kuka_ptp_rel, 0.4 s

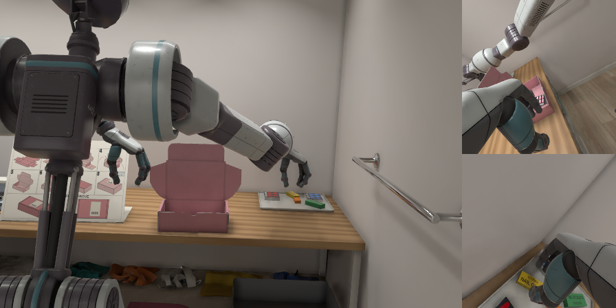R joints 82 36 -38 45 16 -78 69, 914 -634 867, -1 1 -100, 34 -94 -1, 43, tips 22 27 153, 30 90 154, 6 89 154. L joints 96 45 -84 137 72 -58 8, 431 -30 975, 0 1 -100, -11 99 1, 47, tips 21 -24 153, 30 -92 154, 6 -92 154. Torso joints 475. Base. Camera -1030 -377 1329, 98 1 -17, 1 -100 3

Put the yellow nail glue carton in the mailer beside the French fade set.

R: PTP_REL {A1 -0.72, A2 -0.94, A3 0.11, A4 -2.36, A5 -0.56, A6 2.74, A7 0.21}
R: GRIP(42.6)
L: PTP_REL {A1 0.00, A2 0.02, A3 0.00, A4 0.14, A5 -0.11, A6 -0.03, A7 0.13}
L: GRIP(47.0)
